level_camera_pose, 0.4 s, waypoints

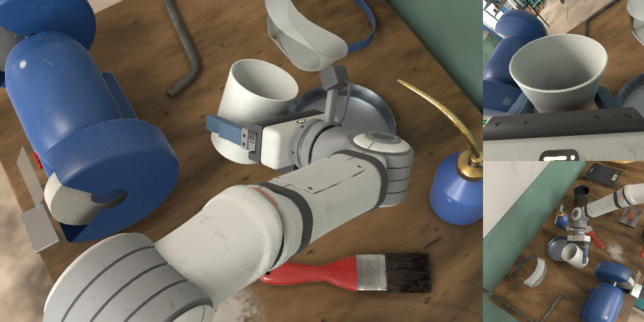R -76 808 477, -71 41 57, 69 55 47, 83. Camera 915, -8 89 45, 100 9 0
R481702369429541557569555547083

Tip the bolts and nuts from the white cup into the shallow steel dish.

R485703365431538562563574526074
